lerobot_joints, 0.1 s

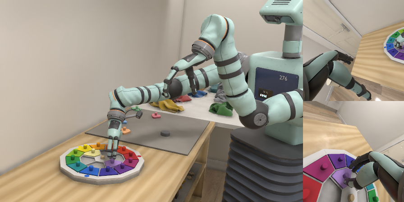R joints 65 34 -38 52 98 -70 -19, 666 -175 59, 3 1 -100, 61 79 3, 25, tips 12 20 104, 20 58 106, 5 58 106. L joints 78 -10 10 89 54 -162 81, 575 53 327, 0 0 -100, -100 0 0, 81, tips 13 10 103, 18 -89 104, 3 -89 105. Torso joints 236. Base. Camera 1074 733 504, -50 -83 -24, -87 50 8
{"right_j1.pos": 64.5, "right_j2.pos": 34.3, "right_j3.pos": -37.6, "right_j4.pos": 52.1, "right_j5.pos": 97.6, "right_j6.pos": -69.8, "right_j7.pos": -19.3, "right_grip.pos": 31, "right_thumb_x.pos": 12.3, "right_thumb_y.pos": 20.3, "right_thumb_z.pos": 104.2, "right_index_x.pos": 20.4, "right_index_y.pos": 58.0, "right_index_z.pos": 105.5, "right_middle_x.pos": 5.5, "right_middle_y.pos": 58.2, "right_middle_z.pos": 105.7, "left_j1.pos": 78.2, "left_j2.pos": -10.1, "left_j3.pos": 10.1, "left_j4.pos": 88.9, "left_j5.pos": 54.0, "left_j6.pos": -162.1, "left_j7.pos": 81.4, "left_grip.pos": 100, "left_thumb_x.pos": 12.7, "left_thumb_y.pos": 10.3, "left_thumb_z.pos": 103.3, "left_index_x.pos": 17.8, "left_index_y.pos": -89.0, "left_index_z.pos": 104.3, "left_middle_x.pos": 3.4, "left_middle_y.pos": -89.5, "left_middle_z.pos": 105.3, "t1.pos": 235.8, "forward.pos": 0.0, "left.pos": 0.0, "turn_left.pos": 0.0}

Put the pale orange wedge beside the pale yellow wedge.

{"right_j1.pos": 64.2, "right_j2.pos": 37.0, "right_j3.pos": -35.3, "right_j4.pos": 53.2, "right_j5.pos": 104.5, "right_j6.pos": -77.4, "right_j7.pos": -25.0, "right_grip.pos": 32, "right_thumb_x.pos": 12.6, "right_thumb_y.pos": 20.3, "right_thumb_z.pos": 104.2, "right_index_x.pos": 20.4, "right_index_y.pos": 59.2, "right_index_z.pos": 105.6, "right_middle_x.pos": 5.4, "right_middle_y.pos": 58.4, "right_middle_z.pos": 105.7, "left_j1.pos": 78.2, "left_j2.pos": -10.1, "left_j3.pos": 10.1, "left_j4.pos": 88.9, "left_j5.pos": 53.9, "left_j6.pos": -162.0, "left_j7.pos": 81.4, "left_grip.pos": 100, "left_thumb_x.pos": 12.7, "left_thumb_y.pos": 10.3, "left_thumb_z.pos": 103.3, "left_index_x.pos": 17.8, "left_index_y.pos": -89.0, "left_index_z.pos": 104.3, "left_middle_x.pos": 3.4, "left_middle_y.pos": -89.5, "left_middle_z.pos": 105.3, "t1.pos": 235.8, "forward.pos": 0.0, "left.pos": 0.1, "turn_left.pos": 0.0}
